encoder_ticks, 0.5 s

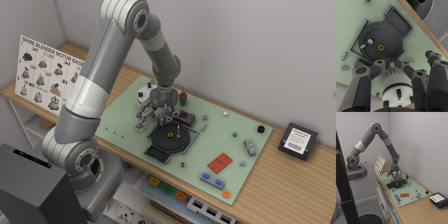R joints 14 37 7 117 -10 36 -136, 516 -41 119, -6 8 -100, -50 86 10, 7, tips 0 -17 175, 30 96 176, 0 13 178, -30 94 177. Torso joints 934. Base. Camera -338 -505 1197, 61 31 -73, 43 -90 -2
2207,2467,2133,3374,1934,2454,498,7,0,-17,175,30,96,176,0,13,178,-30,94,177,934,0,0,2048

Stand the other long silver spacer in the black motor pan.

2204,2547,2129,3360,1940,2375,526,0,0,-3,170,30,96,176,0,-6,168,-30,94,177,934,0,0,2048
